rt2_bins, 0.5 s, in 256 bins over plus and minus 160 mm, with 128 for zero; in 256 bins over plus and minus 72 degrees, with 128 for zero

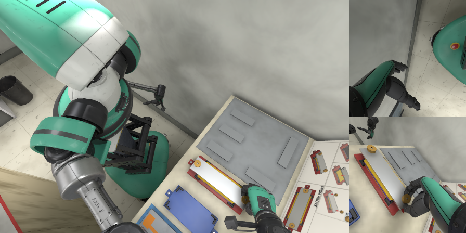R 600 -264 911, -1 0 -100, 13 99 0, 22, tips 8 28 123, 23 65 124, 6 65 124, -10 40 64, -22 40 58. L 96 308 605, -80 -2 -60, -51 -51 69, 96, tips 15 12 123, 21 -106 124, 4 -106 125, -13 -107 122, -28 -104 102. Base. Camera 385 -340 1574, -10 50 -86, 99 13 -4

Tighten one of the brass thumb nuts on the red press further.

0 128 128 128 128 127 45 251 129 136 124 127 120 126 127 121 126 128 128 124 128 128 126 128 128 128 128 128 128 0 128 128 128 128 128 128 128 128 128 128 128 128 128 128 128 128 128 128
